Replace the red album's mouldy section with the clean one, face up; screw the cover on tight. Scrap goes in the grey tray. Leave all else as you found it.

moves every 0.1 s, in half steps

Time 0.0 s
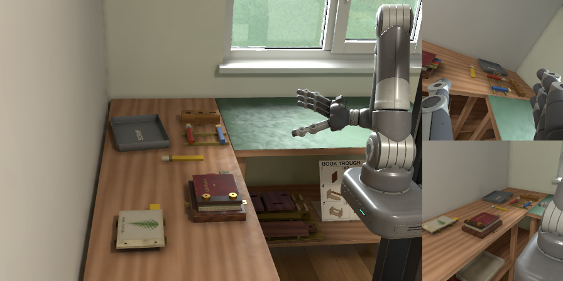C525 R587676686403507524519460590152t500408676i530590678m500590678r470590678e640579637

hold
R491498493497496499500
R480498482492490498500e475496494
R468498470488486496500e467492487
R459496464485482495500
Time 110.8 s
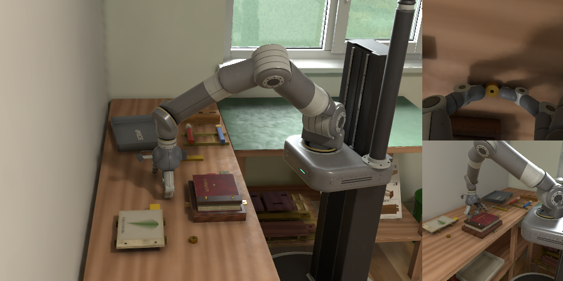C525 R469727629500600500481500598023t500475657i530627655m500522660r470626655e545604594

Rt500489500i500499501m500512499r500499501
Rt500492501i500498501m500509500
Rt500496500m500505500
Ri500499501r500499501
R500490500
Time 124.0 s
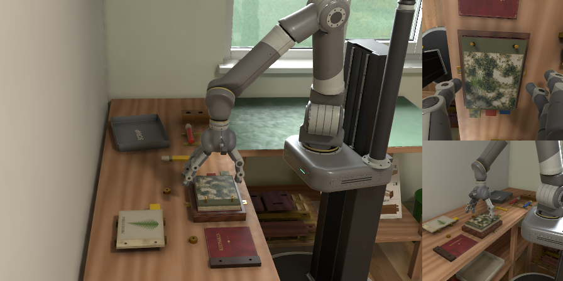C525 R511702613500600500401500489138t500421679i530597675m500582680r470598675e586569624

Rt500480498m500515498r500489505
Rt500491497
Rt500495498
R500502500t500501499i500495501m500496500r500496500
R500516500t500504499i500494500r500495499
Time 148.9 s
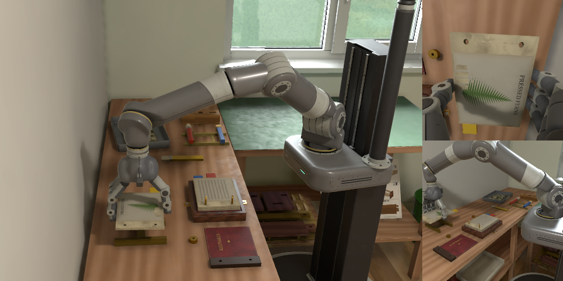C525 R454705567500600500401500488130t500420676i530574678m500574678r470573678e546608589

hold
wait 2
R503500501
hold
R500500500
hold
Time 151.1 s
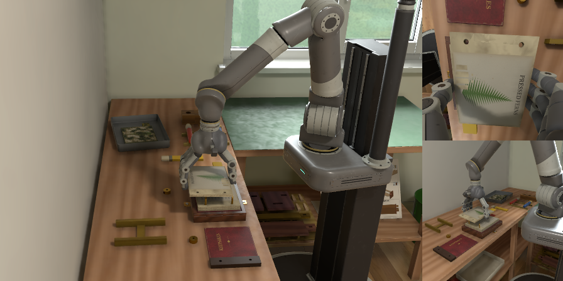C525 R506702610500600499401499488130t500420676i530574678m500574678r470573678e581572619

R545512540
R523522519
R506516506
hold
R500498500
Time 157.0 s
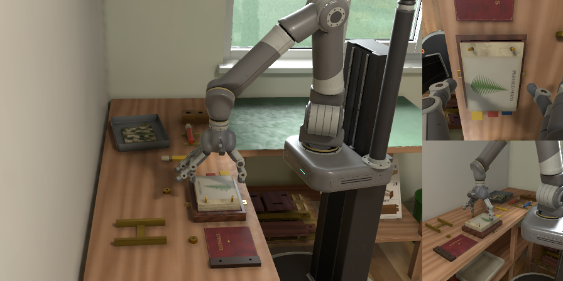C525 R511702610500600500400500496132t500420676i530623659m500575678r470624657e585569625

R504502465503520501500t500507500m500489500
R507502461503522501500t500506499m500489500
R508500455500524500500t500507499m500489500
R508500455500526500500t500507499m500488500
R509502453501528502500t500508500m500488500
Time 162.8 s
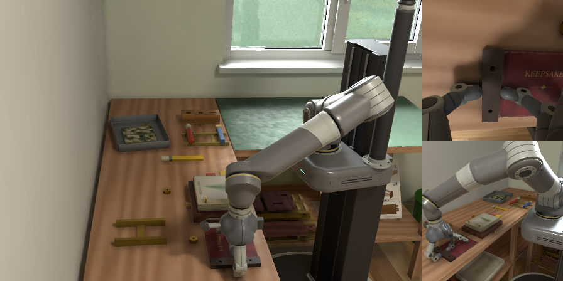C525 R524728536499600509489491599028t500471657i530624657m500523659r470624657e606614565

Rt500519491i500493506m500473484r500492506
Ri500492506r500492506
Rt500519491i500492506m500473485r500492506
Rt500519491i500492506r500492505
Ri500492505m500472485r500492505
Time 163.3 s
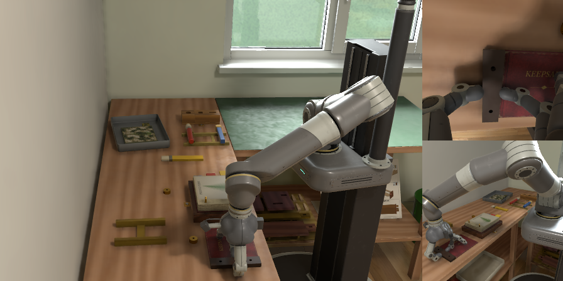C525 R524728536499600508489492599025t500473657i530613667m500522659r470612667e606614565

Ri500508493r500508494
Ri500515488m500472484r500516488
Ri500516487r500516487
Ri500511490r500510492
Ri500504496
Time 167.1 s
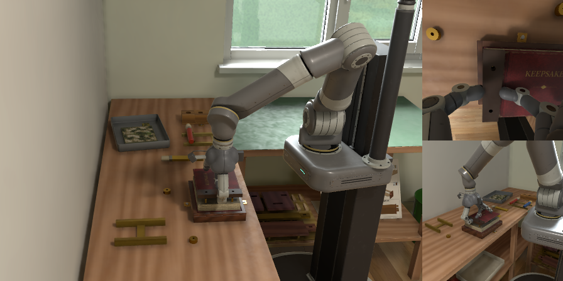C525 R513707595499600509489491599025t500473657i530627655m500522659r470627655e597586589

hold
hold
R500504500501500497500
R501510502
R499512503499500498500
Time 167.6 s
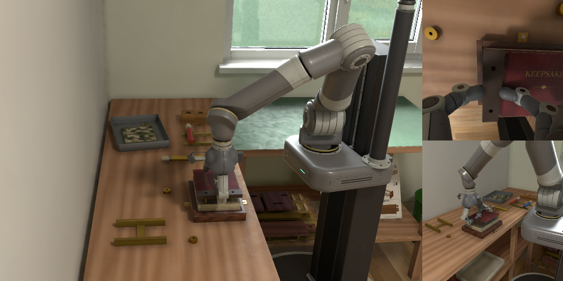C525 R513709595500600509489491599025t500473657i530627655m500522659r470627655e596587588

R500512500
hold
R500502500
hold
hold
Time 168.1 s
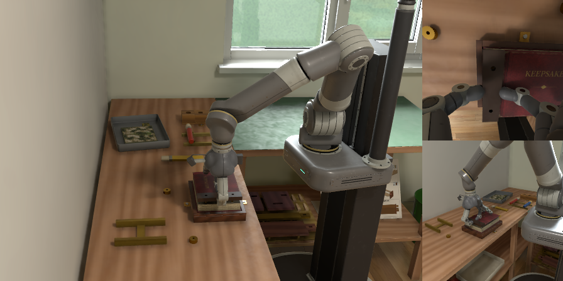C525 R513710595501600508489492599025t500473657i530627655m500522659r470627655e595587588

R500504500
R500512500
R500516500
R500514500
R500508500
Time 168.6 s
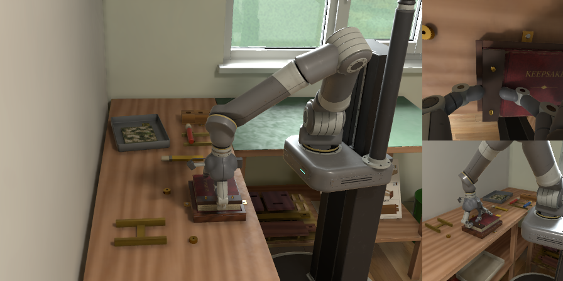C525 R513713595501600508489492599025t500473657i530627655m500522659r470627655e594588586

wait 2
Rt500510496m500485493
Rt500500501m500499500
Rt500498500m500501500
Rt500497500m500502500
Rt500496500m500502500
Rt500493500m500507500
R500502500i500499501m500509501r500499501
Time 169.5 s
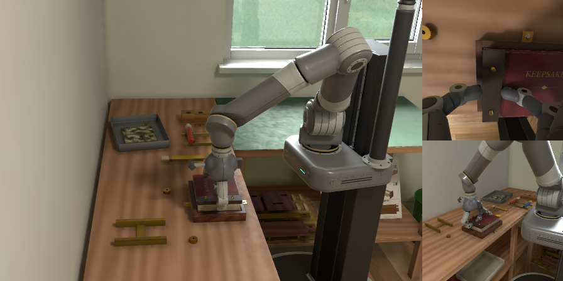C525 R513714595500600508489492599033t500469658i530627655m500525659r470627655e594588586

Rt500497500i500498502m500509501
Rm500508502r500498501
Rr500499501
hold
hold
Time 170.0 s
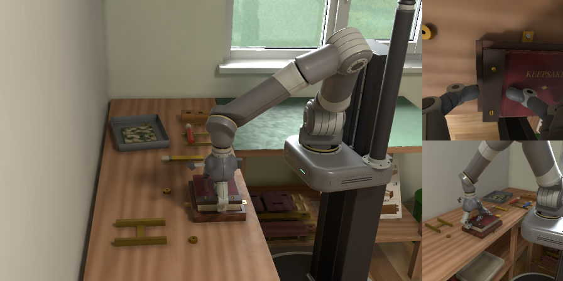C525 R513714595500600509489492599044t500466657i530625657m500533659r470626656e594589586

R501492502m500503502
R501474502
R495458503m500499501
R486454508m500497499e506486517
R467466527499498498500m500496499e480492514
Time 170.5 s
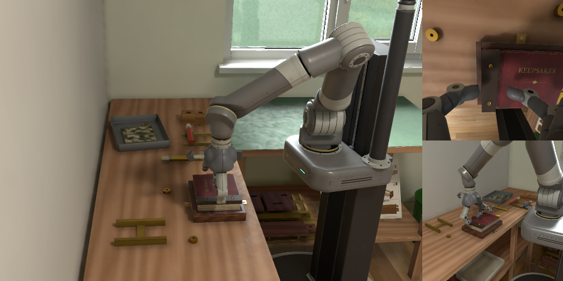C525 R512706596500600508489492599045t500466657i530625657m500534661r470625657e596586589

R440484548497496499500e444496512
R421498562496496500500e421500512
R415502568496496500500e413506515
R417500568496496500500e414510519
R417498568494496501500e416512520
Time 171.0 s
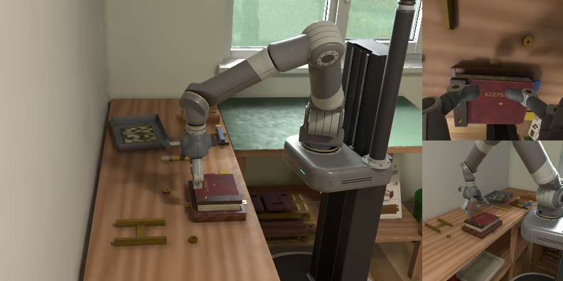C525 R491704612501600505485495599043t500466657i530625657m500532660r470625657e575587593

R415500568494496501500
R415502568497496502500
R427520561497496502500
R449550543
R470562523
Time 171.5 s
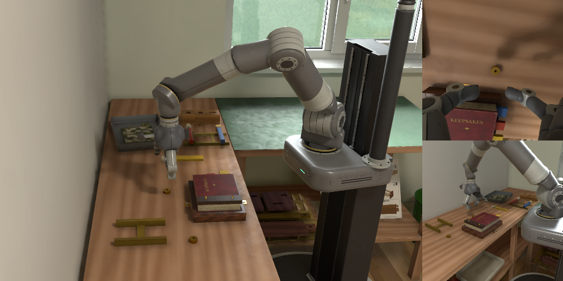C525 R471709628501600501481500598043t500466657i530625657m500532660r470625657e552594599

R490556506499500503500
R500536500
hold
hold
hold
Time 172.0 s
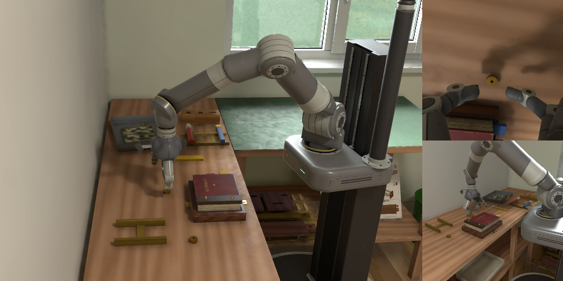C525 R469718629500600500481500598043t500466657i530625657m500532660r470625657e548597598

hold
R502514499t500502500m500499500
R502528499t500506499i500497503m500491497r500498502
R501534497t500504500i500500501m500497500r500499500
R502534499t500505499i500498502m500493498r500499501
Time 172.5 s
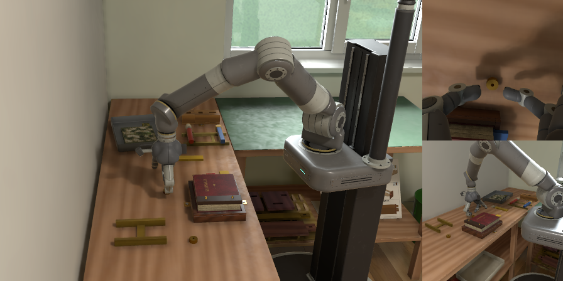C525 R469723629500600500481500598034t500469657i530624658m500527659r470624658e546600597

R502528499t500512496i500496503m500484493r500496503
R500520500t500501500i500500499m500497500r500502498
Rt500498502i500504496m500505503r500503497
Ri500508493m500512506
Rt500497501i500508493m500512507
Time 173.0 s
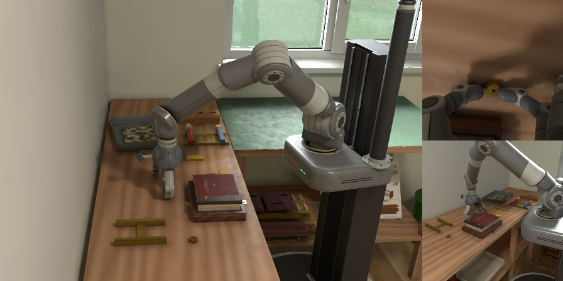C525 R470726629500600500481500598025t500472658i530621660m500520655r470624658e545601597

R501506502i500505496m500512507
Ri500501499m500510507
Rm500501500
Rm500497498
Rm500496498
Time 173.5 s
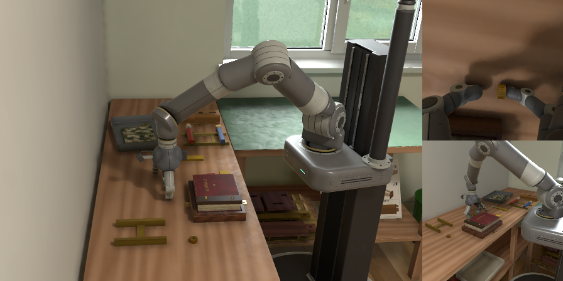C525 R470727629500600500481500598036t500471657i530625657m500530661r470624657e544602597

hold
hold
R500480500
R500462500
R500456500
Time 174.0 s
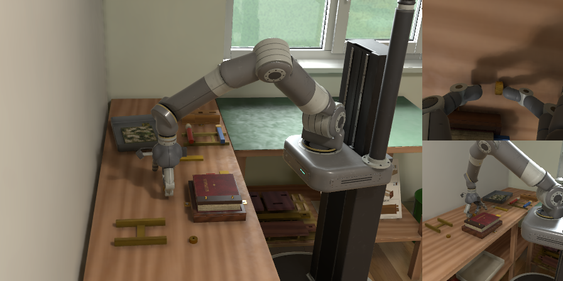C525 R470723629500600500481500598034t500471658i530625657m500528660r470625657e546599597

R498462501
R498478501
R500492500
hold
hold
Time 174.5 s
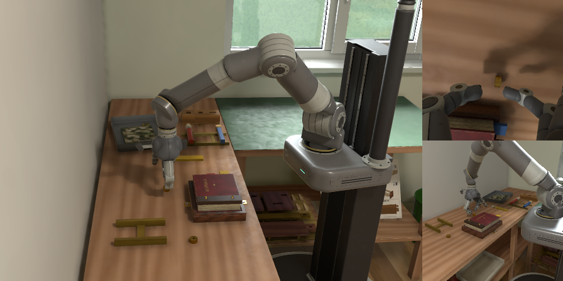C525 R470718629500600500481500598034t500471658i530625657m500528660r470625657e548597598

R500512507e492510495
R497522511
R498526508
R499526503
R502520496
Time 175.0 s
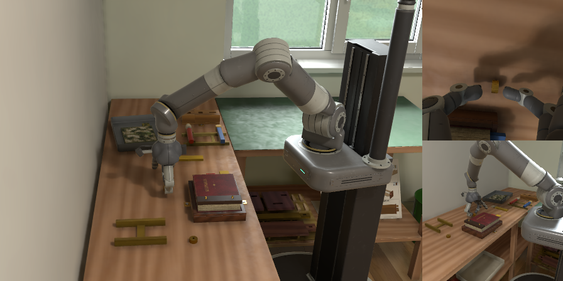C525 R469724630500600500481500598034t500471658i530625657m500528660r470625657e545600598

R502512492
R502504492
R502498492
R502496492
R500494493
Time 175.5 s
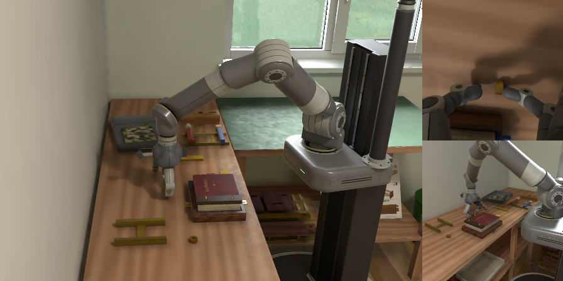C525 R470724628500600500481500598034t500471658i530625657m500528660r470625657e546600597

R500496493
R500496493
R502496492
R501496490
R501496490
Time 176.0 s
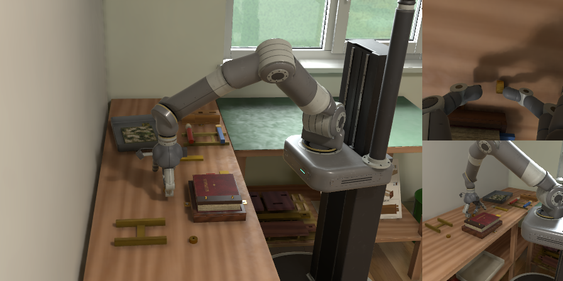C525 R470723626500600500481500598034t500471658i530625657m500528660r470625657e547600596

R500494493
R501488497
R499484503
R500490504
hold
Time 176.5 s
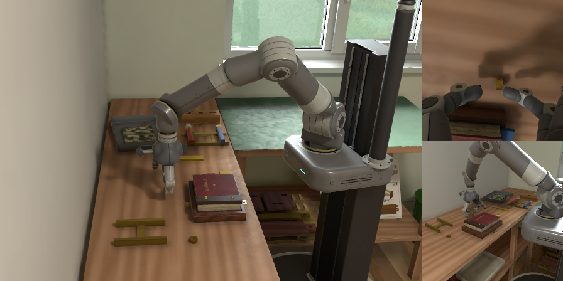C525 R470720626500600500481500598034t500471658i530625657m500528660r470625657e549599596

R500500500
hold
R499500503
R497500511503500501500
R496502516507500500500
R495508515507500500500
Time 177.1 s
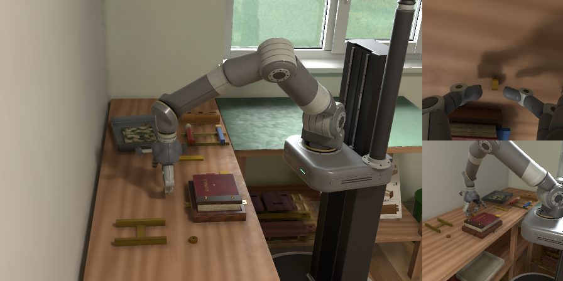C525 R469721628500600504481496598034t500471658i530625657m500528660r470625657e548599596

R497514511505500501500
R499516505
R501518502
R500518500
R500516500
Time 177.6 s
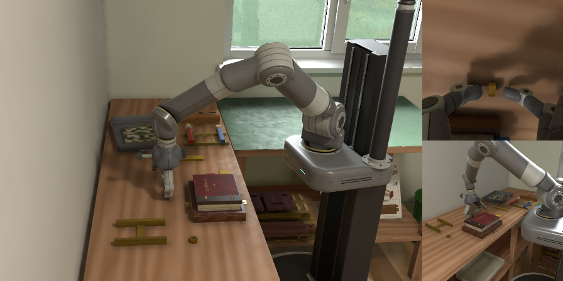C525 R469726629499600505481495598034t500471658i530625657m500528660r470625657e546602594

R500508500
hold
R500500500
hold
Rt500503500m500495499
Rt500511500m500488499
Rm500488500
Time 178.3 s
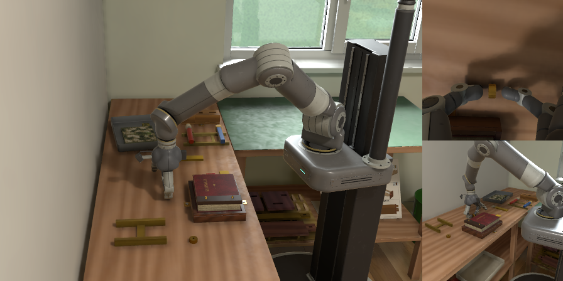C525 R469726629499600505481495598027t500473658i530625657m500523660r470625657e546603594

Rt500510500m500495500
Rt500502500m500499500
Rt500497499i500498502m500497498r500498501
Rt500499500i500499500m500497500r500501500
Rt500499500m500499500
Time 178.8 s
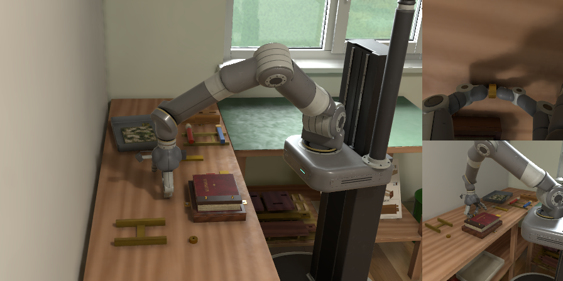C525 R469726629499600505481495598013t500479658i530624657m500515659r470623658e546603594

Rt500503499i500499501m500497499r500498502
Rt500501500i500503497m500499500r500500501
Rt500503499i500503497m500497499r500498502
Rt500504499i500498501m500495498r500493506
Rt500504498i500494505m500493497
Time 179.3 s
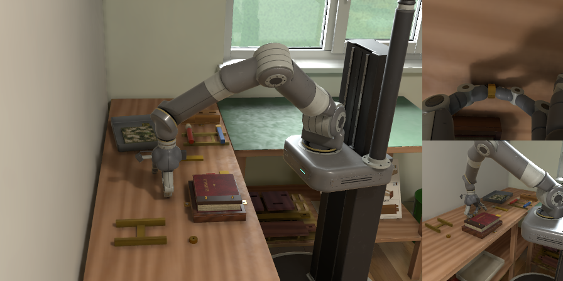C525 R469726629499600505481495598008t500481658i530617664m500513659r470620661e546603594

Rt500504498i500493505m500494497r500492506
Rt500505498i500495504m500494497r500492506
Ri500496503r500492506
Ri500499501m500494498r500492505
Rt500503499m500495499r500492505
